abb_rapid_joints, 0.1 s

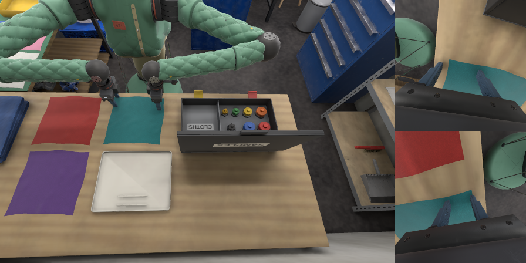R joints 95 38 -93 130 93 -88 2, 543 -45 17, 0 0 -100, -100 0 0, 46. L joints 99 54 -97 134 93 -87 -10, 545 176 18, 0 0 -100, 100 1 0, 81. Torso joints 442. Base. Camera 1092 320 825, -42 5 -91, 2 100 4
T_ROB_R: MoveAbsJ [94.8,38.0,-92.6,130.5,92.7,-87.7,2.3], vmax, fine, tool0;
T_ROB_R: g_MoveTo 45.8;
T_ROB_L: MoveAbsJ [98.5,54.2,-96.8,134.5,93.4,-86.5,-9.8], vmax, fine, tool0;
T_ROB_L: g_MoveTo 80.6;
Set_torso [441.7];
Set_base [0.0,0.0,0.0];

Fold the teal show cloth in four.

T_ROB_R: MoveAbsJ [95.0,38.1,-93.2,130.5,92.5,-87.2,2.2], vmax, fine, tool0;
T_ROB_L: MoveAbsJ [98.3,54.2,-96.9,134.5,93.1,-86.4,-9.8], vmax, fine, tool0;
T_ROB_L: g_MoveTo 76.6;
Set_torso [439.9];
Set_base [-0.1,-0.2,0.0];
